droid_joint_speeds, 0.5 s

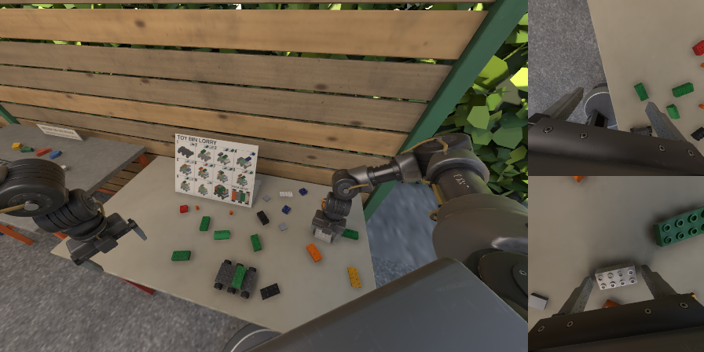R joints 81 55 -122 112 -54 -19 6, 386 -382 21, 0 0 -100, -69 -73 0, 85. L joints 110 38 -128 115 -61 4 -166, 473 295 190, 0 0 -100, 52 -85 0, 110. Torso joints 791. Base. Camera 128 -27 711, 68 -24 -70, -33 -94 0

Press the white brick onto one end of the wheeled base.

[-0.01, -0.01, 0.00, -0.01, 0.01, 0.00, -0.01, 0.53, 0.00, 0.00, 0.00, 0.00, 0.00, 0.00, 0.00, 0.00, 0.000, 0.000, 0.000, 0.000]
